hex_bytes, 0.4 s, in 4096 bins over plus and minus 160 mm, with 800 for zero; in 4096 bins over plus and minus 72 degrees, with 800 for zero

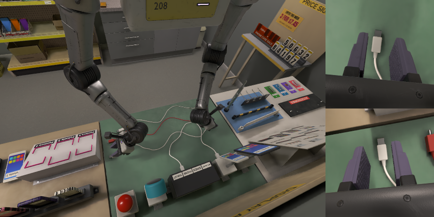R -173 721 256, -66 71 -23, -33 0 94, 32. L 350 722 434, 68 70 22, 31 0 -95, 32. Base. Camera 788, 7 81 59, 100 -8 0

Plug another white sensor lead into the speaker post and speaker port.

7BF7F9873800800800A817BC80686C80B8007F5A81800800800
